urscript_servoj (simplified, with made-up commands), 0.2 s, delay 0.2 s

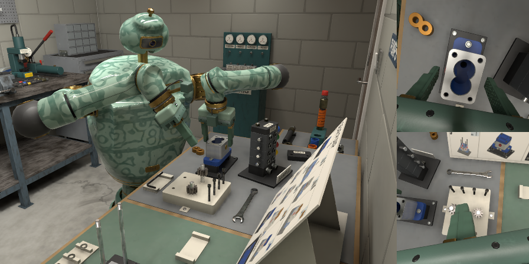R joints 112 30 -74 112 112 -89 -124, 516 -5 175, 34 47 -82, 82 -58 0, 0. L joints 119 38 -89 123 -112 126 167, 389 156 102, -13 15 -98, 81 58 -2, 78. Torso joints 205. Base. Camera 1229 -371 506, -82 44 -35, 48 88 0
right: servoj([1.9477, 0.5302, -1.2944, 1.9569, 1.9537, -1.5476, -2.1701])
right: rq_move(255)
left: servoj([2.0849, 0.6593, -1.5531, 2.1482, -1.9629, 2.2041, 2.9225])
left: rq_move(74)
set_torso([0.205])
set_base([0.000, 0.000, 0.0000])

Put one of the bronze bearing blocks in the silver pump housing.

right: servoj([1.9476, 0.5309, -1.2942, 1.9579, 1.9539, -1.5476, -2.1697])
left: servoj([2.1080, 0.6578, -1.5459, 2.1381, -1.9495, 2.2234, 2.9056])
